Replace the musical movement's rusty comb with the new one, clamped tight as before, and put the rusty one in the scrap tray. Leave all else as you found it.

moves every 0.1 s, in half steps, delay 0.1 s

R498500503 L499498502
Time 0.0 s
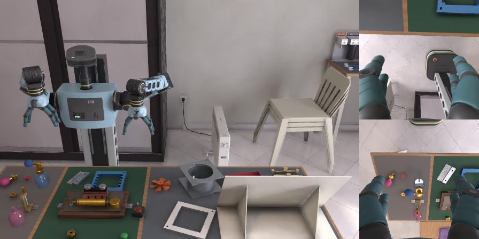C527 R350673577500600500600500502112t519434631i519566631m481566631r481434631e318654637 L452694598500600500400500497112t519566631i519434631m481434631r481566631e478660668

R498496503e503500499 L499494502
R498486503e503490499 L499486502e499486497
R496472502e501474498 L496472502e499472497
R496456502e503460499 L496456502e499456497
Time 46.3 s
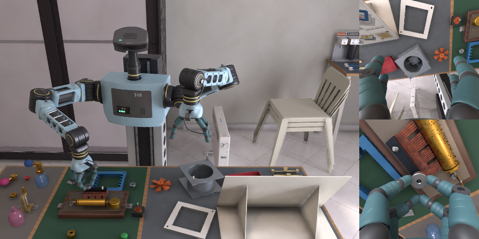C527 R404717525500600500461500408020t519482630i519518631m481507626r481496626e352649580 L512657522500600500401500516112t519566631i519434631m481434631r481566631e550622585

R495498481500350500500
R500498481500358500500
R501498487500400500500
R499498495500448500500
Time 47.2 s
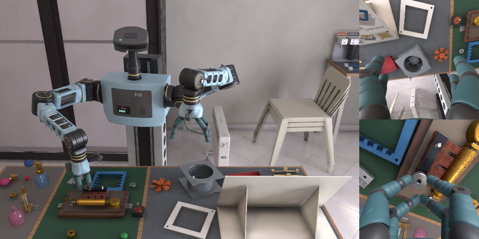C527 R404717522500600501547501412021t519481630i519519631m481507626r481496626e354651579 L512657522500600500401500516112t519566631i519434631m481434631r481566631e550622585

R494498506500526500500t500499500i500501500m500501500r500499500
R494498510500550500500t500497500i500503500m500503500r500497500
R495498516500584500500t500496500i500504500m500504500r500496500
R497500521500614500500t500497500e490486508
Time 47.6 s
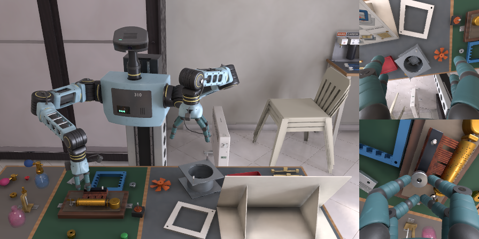C527 R404717523500600501524501403027t519478631i519522631m481510627r481493627e353651579 L512657522500600500401500516112t519566631i519434631m481434631r481566631e550622585

R500500523500634500500t500499500m500506501r500494501
R503500525500642500500m500509503r500489503
R510498522500644500500t500499500m500510503r500488503
R513498522500644500500m500508503r500489503
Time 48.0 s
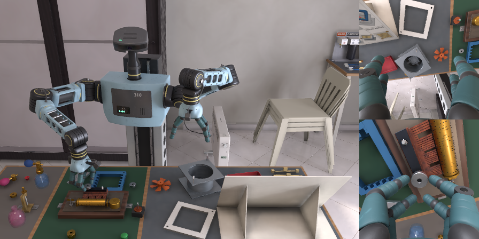C527 R405717527500600500437500422031t519477631i519524631m481519629r481482629e352648581 L512657522500600500401500516112t519566631i519434631m481434631r481566631e550622585

R516498517500644500500m500506502e508486498
R518500513500644500500r500495501e511484497
R521500508500644500500r500497501e518484494
R521500503500644500500i500501500e521486492
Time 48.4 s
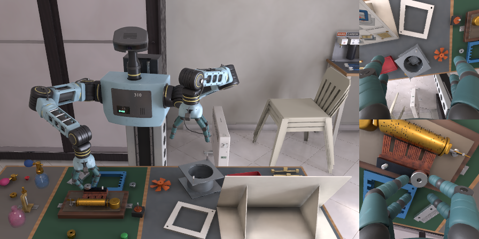C527 R408717528500600500401500486031t519476631i519524631m481523631r481477631e353646580 L512657522500600500401500516112t519566631i519434631m481434631r481566631e550622585

R522500499500644500500m500501500e524486491
R520498494500644500500
R518498490498644499500
R515500486498644499500
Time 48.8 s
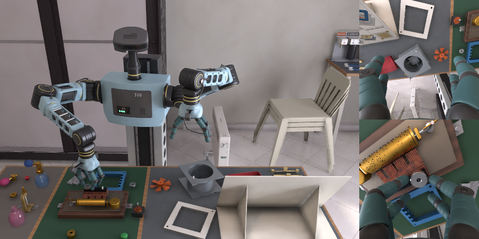C527 R412718527500600500432500573032t519476631i519524631m481524631r481476631e357643579 L512657522500600500401500516112t519566631i519434631m481434631r481566631e550622585

R512500484498644499500
R507500481500644500500
R501498479500644500500e525488494
R496498479500644500500e525488494
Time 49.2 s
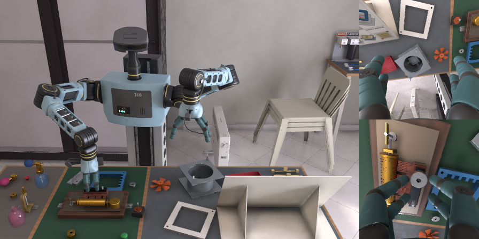C527 R413718524500600500500500600032t519476631i519525631m481524631r481476631e362642577 L512657522500600500401500516112t519566631i519434631m481434631r481566631e550622585

R491498480500644500500e521486496
R487498483500644500500
R483498485498644499500
R481498489498644499500
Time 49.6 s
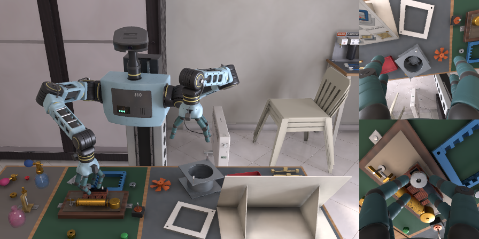C527 R411718520499600500582500557032t519476631i519525631m481524631r481476631e364639577 L512657522500600500401500516112t519566631i519434631m481434631r481566631e550622585

R478500494500644500500
R476500497500644500500
R475498503500644500500
R477498507500636500500e502478508
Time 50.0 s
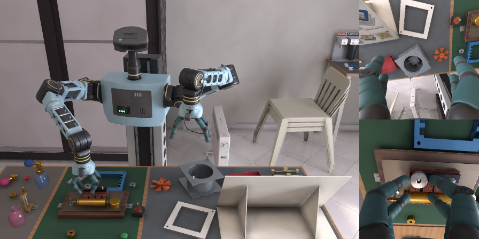C527 R408718519499600500599501485032t519476631i519525631m481524631r481476631e365637577 L512657522500600500401500516112t519566631i519434631m481434631r481566631e550622585

R484498507500596500500e503482507
R492500505500550500500e505490503
hold
hold
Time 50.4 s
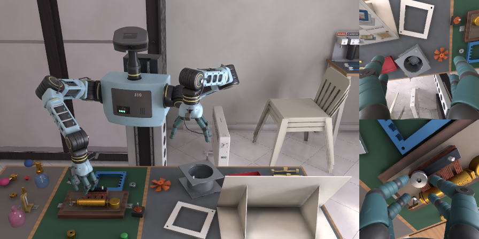C527 R406718520500600500584500445032t519476631i519525631m481524631r481476631e365634578 L512657522500600500401500516112t519566631i519434631m481434631r481566631e550622585

hold
R498498503t499504500i500495500m500495500r500505500
hold
Rt500504500i500495500r500505500
Rt501500500i500499500m500499500r500501500
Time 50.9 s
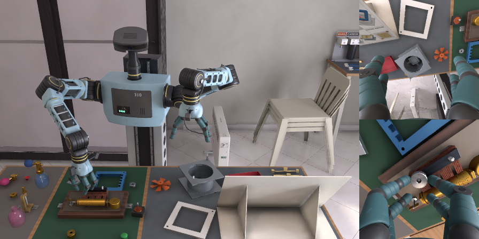C527 R406718520500600500584501446025t519479631i519521631m481520631r481481631e365634578 L512657522500600500401500516112t519566631i519434631m481434631r481566631e550622585

Rt500505498i500491497m500492497r500509497
Rt500511496i500481493m500483493r500517493
R499500502500492500500t500516494i500476489m500478490r500522490
R505498499500454500500m500484493
R511498497500410500500t500516495i500476490m500490496r500510496
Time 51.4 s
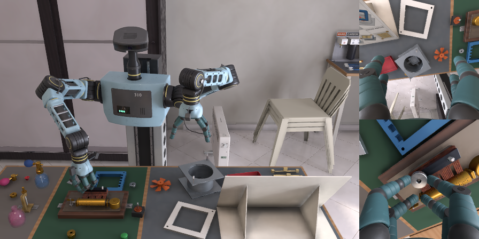C527 R406718520499600500585501448022t519481630i519519630m481506626r481494626e365635578 L512657522500600500401500516112t519566631i519434631m481434631r481566631e550622585

R517498499500378500500
R521498501498364499500
R520498505500362500500
R520498510500360500500
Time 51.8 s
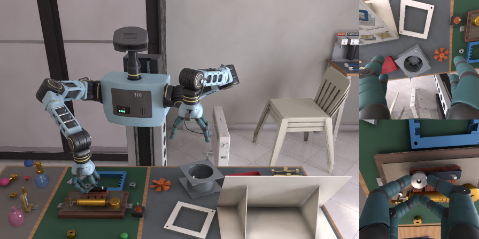C527 R409718519499600500599501515021t519481630i519519631m481506626r481494627e365638577 L512657522500600500401500516112t519566631i519434631m481434631r481566631e550622585

R518498513500360500500t499514495i501478491m500492496r500508496
R516498517500360500500i501479491m500493497r500507496
R513498522500360500500t499513495i501480492m500494497r500506497
R507498523500362500500i501480492e486508503
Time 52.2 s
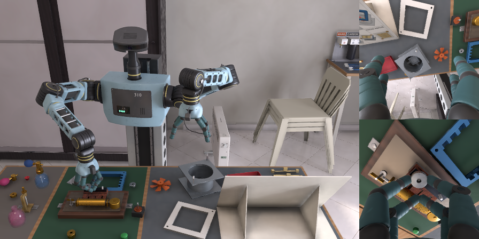C527 R412718521499600500555501583021t519481630i519519631m481506627r481494627e363641577 L512657522500600500401500516112t519566631i519434631m481434631r481566631e550622585

R503498525501362498500t500512496i501481493m500495498e486506503
R499498525500362500500i501481493
R494498525500360500500i501480492
R491498523500360500500r500505498
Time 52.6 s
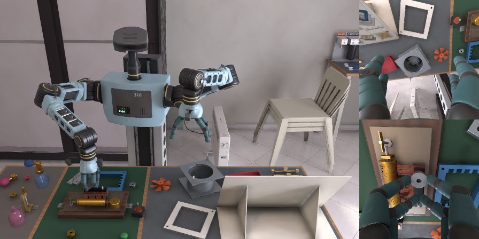C527 R413718525500600500476500597022t519481630i519519631m481507627r481494627e360642578 L512657522500600500401500516112t519566631i519434631m481434631r481566631e550622585

R486498520500360500500i501481493
R482498517500360500500
R480498514500360500500
R478498510500362500500e481508507
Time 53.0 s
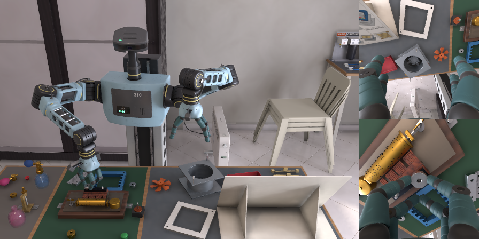C527 R410717528500600500412500548022t519481630i519519631m481506627r481494627e355645579 L512657522500600500401500516112t519566631i519434631m481434631r481566631e550622585

R476498504500362500500t500511496i501482493m500496498r500504498
R477498500500360500500i501482493
R477498495500360500500t500510497i501483494m500497499
R479498492500360500500i501482494
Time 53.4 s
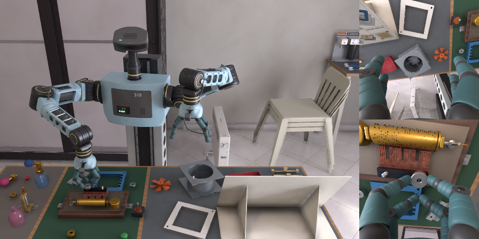C527 R407717528500600500405500467022t519481630i519519631m481507627r481494627e352647581 L512657522500600500401500516112t519566631i519434631m481434631r481566631e550622585

R482498487500360500500i501482493
R486500485500360500500i501483493r500503498
R490498482498360499500i501484494r500503499e506512494
R494498482498360499500i501484494m500498499r500502499e512506491
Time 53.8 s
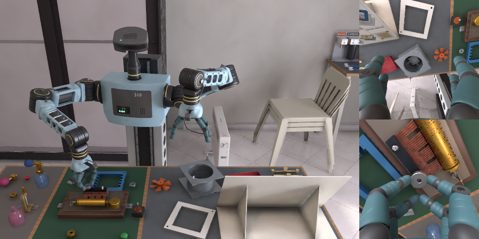C527 R404717525500600501470501405022t519481631i519519631m481507627r481494627e352650580 L512657522500600500401500516112t519566631i519434631m481434631r481566631e550622585

R500498481498360499500t499510497i501484494
R501498482499368502500t499509497i501484494
R503498488500406500500i501485494r500502499
Rt500509497i501485495
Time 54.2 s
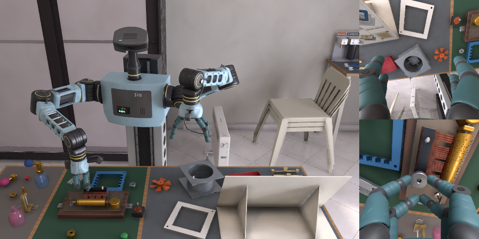C527 R404717522500600501538501408022t518481631i519519631m481507627r481494627e354651579 L512657522500600500401500516112t519566631i519434631m481434631r481566631e550622585

Ri501485494
Ri501484494
Ri501484494
Rt500507498i501488496
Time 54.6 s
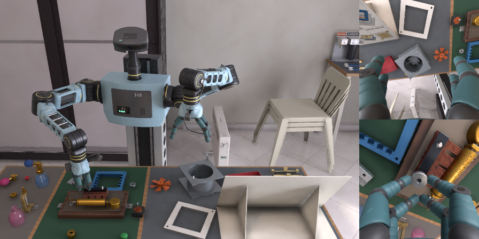C527 R404717521500600501550501413022t519481631i519519631m481507627r481493627e354651579 L512657522500600500401500516112t519566631i519434631m481434631r481566631e550622585

Rt500502500i500496499m500499500r500501500
R498498503500506500500t500499500i500501500m500501500r500499500
R496500507500524500500t500497500i500503500m500503500r500497500
R494500510500548500500t500495499i500505499m500505500r500495500
R495500516500584500500
R497498521500616500500t500499500i500502500m500508501r500492501
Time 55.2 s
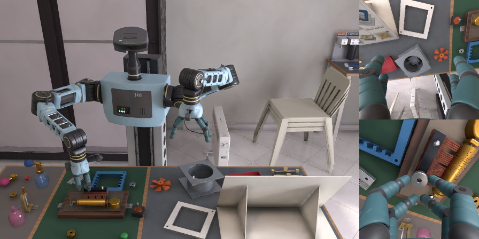C527 R404717522500600501534501406030t519477631i519523631m481510627r481490627e353651579 L512657522500600500401500516112t519566631i519434631m481434631r481566631e550622585

R500498523500636500500m500509502r500490502e490486508
R503498525500642500500m500510503r500490503e493480508
R509498524500644500500r500492502
R513500522500644500500t500499500m500505502r500495502
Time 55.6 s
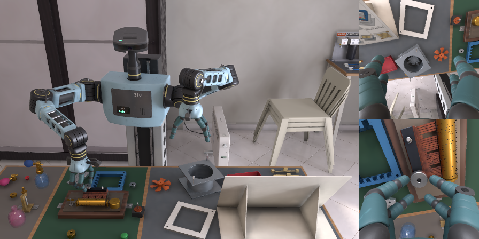C527 R404717526500600500448501415032t519476631i519525631m481521630r481479630e352648581 L512657522500600500401500516112t519566631i519434631m481434631r481566631e550622585

R516500517500646500500m500503501r500497501
R518500513500646500500r500498501
R521498508500646500500
R523498505500644500500m500501500e521486492
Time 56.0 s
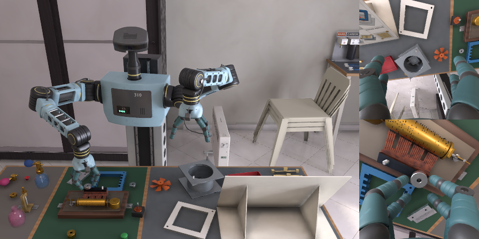C527 R407717528500600500404500474033t519476631i519525631m481523631r481477631e353646580 L512657522500600500401500516112t519566631i519434631m481434631r481566631e550622585

R522498499500644500500e524484491
R522498495500644500500e527484490
R518498490500646500500e527488490
R515498486500646500500e527490490
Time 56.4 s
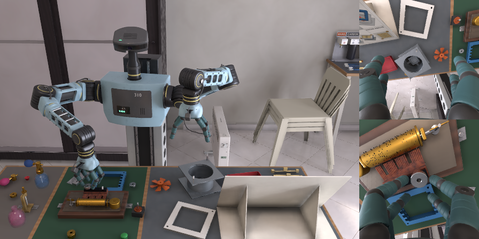C527 R411717528500600500417500556033t519475631i519525631m481524631r481476631e357643579 L512657522500600500401500516112t519566631i519434631m481434631r481566631e550622585

R510500483498644499500e527490490
R507498481498644499500
R501500479500644500500
R496498479500644500500
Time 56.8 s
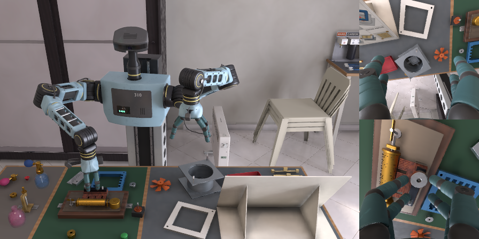C527 R413717524500600500488500599033t519475631i519525631m481524631r481476631e361642577 L512657522500600500401500516112t519566631i519434631m481434631r481566631e550622585

R493500481500644500500
R489498484500644500500
R483498485500646500500
R479498488500646500500e512486500
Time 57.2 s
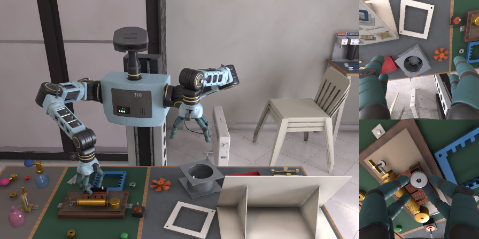C527 R412717521500600500568500574033t519475631i519525631m481524631r481476631e364640577 L512657522500600500401500516112t519566631i519434631m481434631r481566631e550622585

R478500494500644500500e510480503
R476500497500644500500
R475498503500644500500
R477498507500636500500
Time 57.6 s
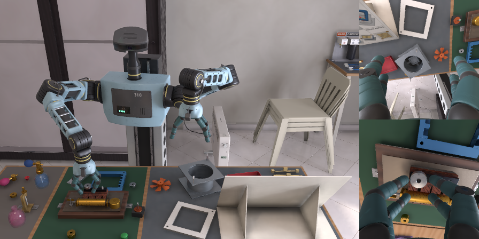C527 R408717519500600501600500496033t519475631i519525631m481524631r481476631e365637578 L512657522500600500401500516112t519566631i519434631m481434631r481566631e550622585

R484498507500596500500
R492498505500550500500
hold
R498500503500504500500
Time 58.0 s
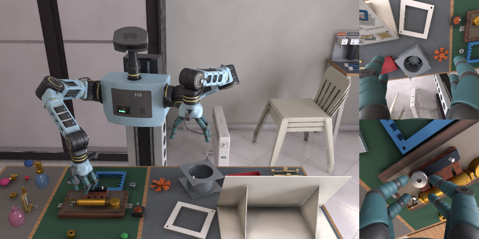C527 R406717520500600501584500446033t519475631i519525631m481524631r481476631e365635578 L512657522500600500401500516112t519566631i519434631m481434631r481566631e550622585

hold
hold
Rt500504500i500495500m500495500r500505500
R499498502
Rt500504500i500495500r500505500
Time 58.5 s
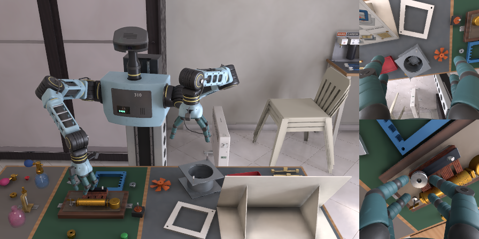C527 R406717520500600501584501445029t519477631i519523631m481522631r481478631e365635578 L512657522500600500401500516112t519566631i519434631m481434631r481566631e550622585

Rt500504500i500496500m500496500r500504500
Rt500503500i500495499m500496499r500505499
Rt500508497i500486495m500487495r500513495
Rt500514494i500478490m500480491r500521490
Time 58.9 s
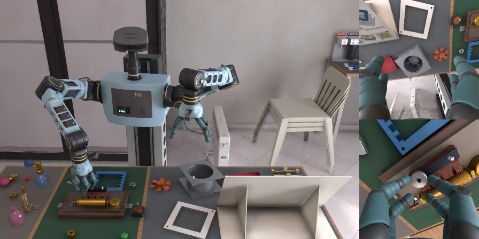C527 R406717520500600501584501446024t519480631i519520631m481517630r481484631e365635578 L512657522500600500401500516112t519566631i519434631m481434631r481566631e550622585

Rt500515494i500476490m500481491r500519491
R501498503500492500500t500516494i500475489m500487494r500513493
R506498501500454500500r500511495
R513498498500410500500
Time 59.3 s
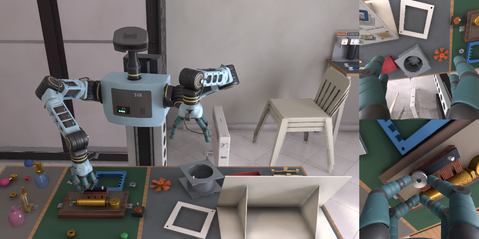C527 R406717520500600501585501448021t519481630i519519631m481506626r481495626e365635578 L512657522500600500401500516112t519566631i519434631m481434631r481566631e550622585

R517498499498378499500
R521498501498364499500
R520498505498360499500
R520498510500360500500
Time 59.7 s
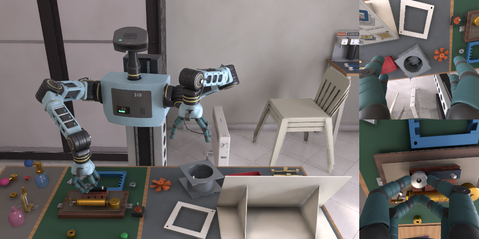C527 R409717519500600500599500515021t519481630i519518631m481506626r481495627e364639577 L512657522500600500401500516112t519566631i519434631m481434631r481566631e550622585

R517498515500360500500
R515498518500362500500
R511498521500362500500e492506502
R507498523500360500500t500515495i500477490m500490495r500510495
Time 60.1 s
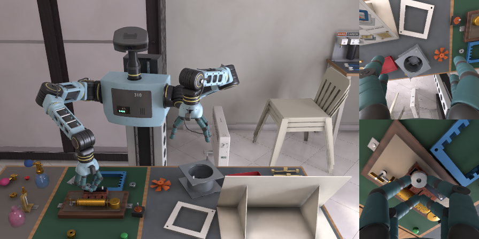C527 R412717521500600500547500588021t519481630i519518631m481506626r481495627e363641577 L512657522500600500401500516112t519566631i519434631m481434631r481566631e550622585

R502498524500360500500
R499498525498360499500
R493498524498362499500
R489498522500362500500t500514495i500478491m500491496r500509496
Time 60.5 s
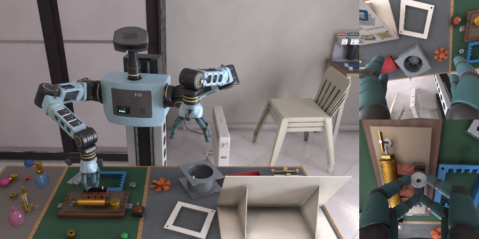C527 R413717525500600500476500597021t519481630i519519631m481506626r481495627e359643578 L512657522500600500401500516112t519566631i519434631m481434631r481566631e550622585

R486498520500360500500r500508496
R482498517500360500500t499513495i500479491m500492496
R478498513500360500500t499513496i500479492m500492497e478508510
R478498510500362500500t499512496i500480492m500493497r500507497e481510507
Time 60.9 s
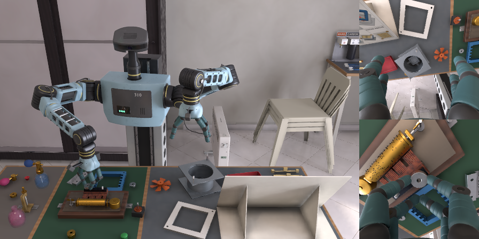C527 R410717528500600500412500548021t519481630i519519631m481506627r481495627e355645579 L512657522500600500401500516112t519566631i519434631m481434631r481566631e550622585

R476498504500360500500t500512496r500506497e484508507
R477498500500360500500i500481493m500494497
R478498494500360500500t500511496i500482493r500505497
R480498490498362499500m500495498r500504498
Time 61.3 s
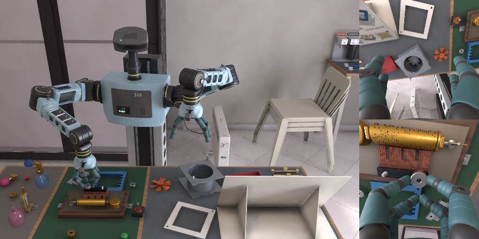C527 R406717528500600501409501458021t519481630i519519631m481507627r481494627e352647580 L512657522500600500401500516112t519566631i519434631m481434631r481566631e550622585

R484498488498360499500t500511497i500483494
R486498485498360499500
R490496482499360502500t500510497e509508494
R495494481499360502500m500496499r500503499e511508493
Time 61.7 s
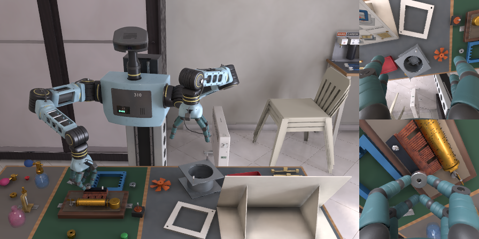C527 R404717525500600501470501405022t519481631i519519631m481507627r481494627e352649580 L512657522500600500401500516112t519566631i519434631m481434631r481566631e550622585

R500492481500360500500t500509497i500485495m500498499r500502499e514506492
R503492483500368500500t500508497i500486495m500499499r500501499e514508492
R503492488500406500500t500507498i500487496m500500499r500501500
Ri500488496m500501500r500499500
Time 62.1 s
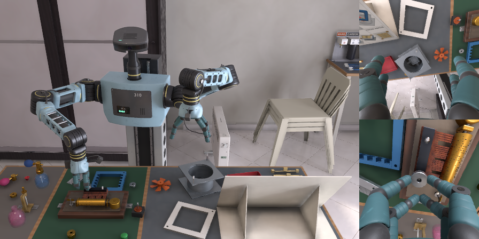C527 R404717522500600501538501408022t519481631i519519631m481507627r481493627e354651579 L512657522500600500401500516112t519566631i519434631m481434631r481566631e550622585

R500494500498484499500i500487496m500499500r500501500
hold
Rm500499500
Rt500506498i500490497r500501500
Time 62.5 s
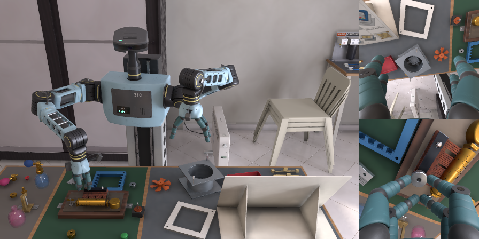C527 R404717521500600500550500413022t519481631i519519631m481508628r481493628e354651579 L512657522500600500401500516112t519566631i519434631m481434631r481566631e550622585

R498494503500502500500t500502500i500497499r500500499
R498494503500508500500t500499500i500501500m500501500r500499500
R496496507500524500500t500497500i500503500m500504500r500496500
R497498510501548498500t500495499i500505499m500506500r500495500
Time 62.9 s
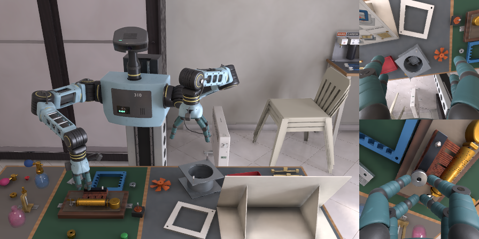C527 R404716522499600500543500410027t519478631i519522632m481510628r481491628e354650579 L512657522500600500401500516112t519566631i519434631m481434631r481566631e550622585

R495500516501582498500t500495500i500505499m500511502r500488502
R497502521501610498500t500498500i500502500m500511503r500488503
R500502523500628500500m500510503r500489503e491490506
R502502524500636500500e494486506
